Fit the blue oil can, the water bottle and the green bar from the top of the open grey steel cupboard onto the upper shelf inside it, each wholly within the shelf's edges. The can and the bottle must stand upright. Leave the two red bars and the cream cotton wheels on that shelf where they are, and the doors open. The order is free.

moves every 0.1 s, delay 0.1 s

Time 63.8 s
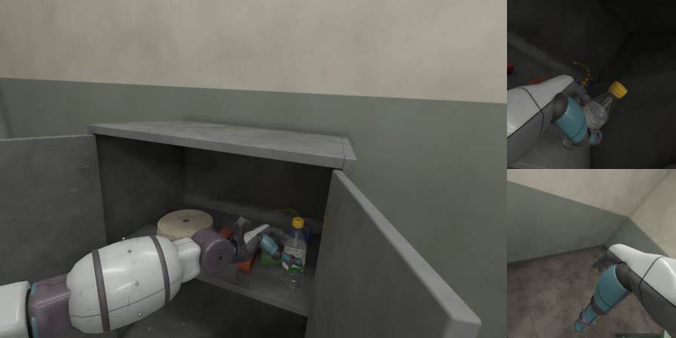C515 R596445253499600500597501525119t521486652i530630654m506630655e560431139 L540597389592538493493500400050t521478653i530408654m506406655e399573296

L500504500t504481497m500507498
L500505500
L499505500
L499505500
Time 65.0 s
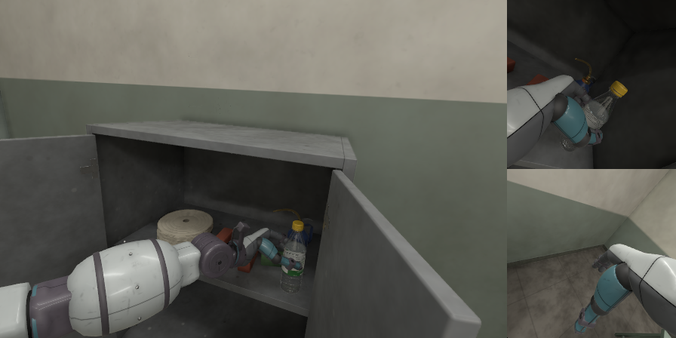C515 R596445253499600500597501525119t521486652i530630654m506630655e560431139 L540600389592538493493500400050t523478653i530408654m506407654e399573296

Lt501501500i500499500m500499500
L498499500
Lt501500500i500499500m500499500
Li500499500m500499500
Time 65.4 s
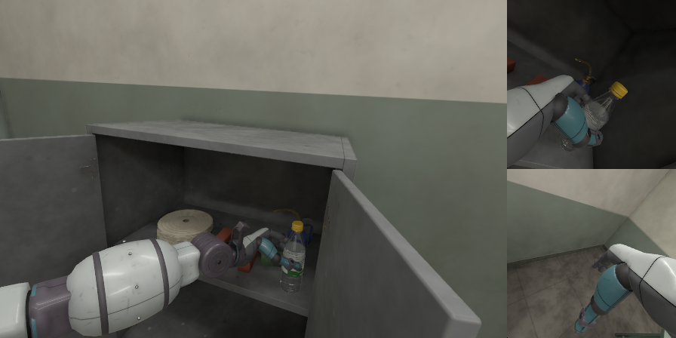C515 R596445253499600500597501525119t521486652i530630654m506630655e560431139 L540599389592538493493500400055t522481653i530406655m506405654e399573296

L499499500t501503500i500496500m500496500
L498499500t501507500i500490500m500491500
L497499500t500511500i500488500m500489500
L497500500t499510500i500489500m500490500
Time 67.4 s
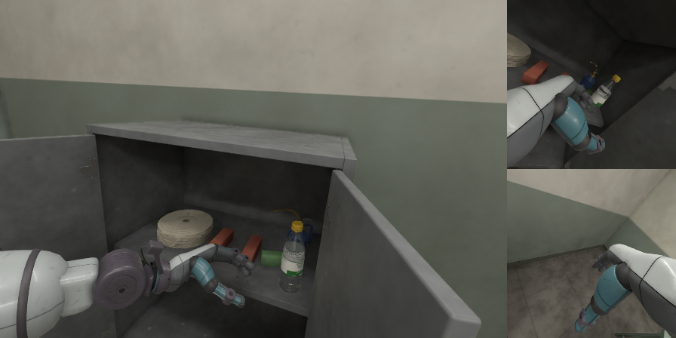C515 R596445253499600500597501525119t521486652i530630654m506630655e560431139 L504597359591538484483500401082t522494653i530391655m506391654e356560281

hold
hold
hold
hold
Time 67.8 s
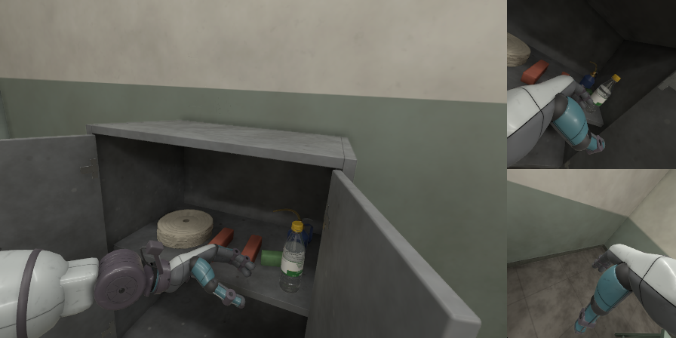C515 R596445253499600500597501525119t521486652i530630654m506630655e560431139 L504597359591537484483500402082t522494653i530391655m506391654e356560281

hold
hold
hold
hold
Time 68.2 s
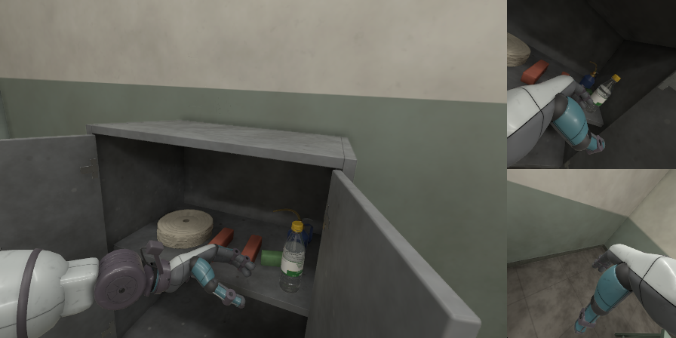C515 R596445253499600500597501525119t521486652i530630654m506630655e560431139 L504597359591537484483500402082t522494653i530391655m506391654e356560282

hold
hold
hold
hold
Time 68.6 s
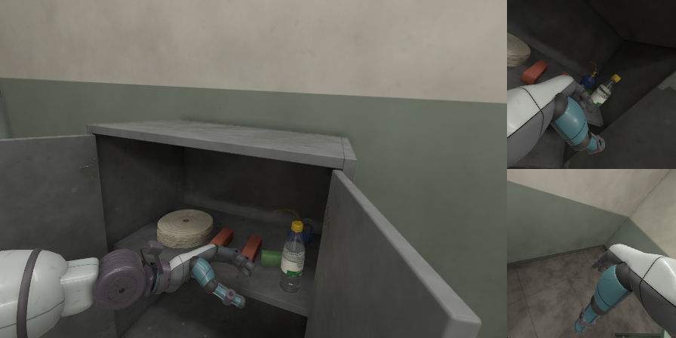C515 R596445253499600500597501525119t521486652i530630654m506630655e560431139 L504597359591537484483500402082t522494653i530391655m506391654e356560282

done
